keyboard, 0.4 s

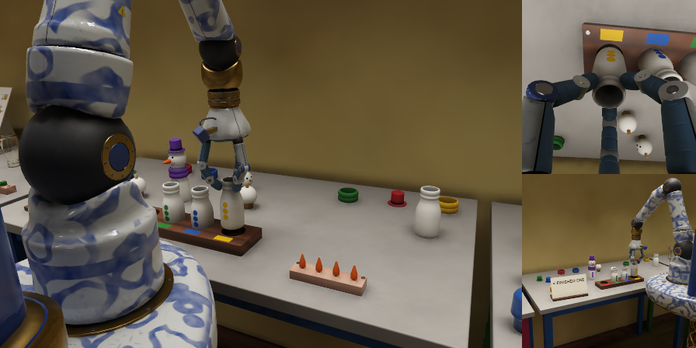R -71 264 754, 1 100 -1, -60 1 80, 28, tips 0 -21 146, 19 11 146, -20 12 146. Base. Camera 392, -1 31 95, 100 4 0

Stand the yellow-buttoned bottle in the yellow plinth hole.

> f10 x15
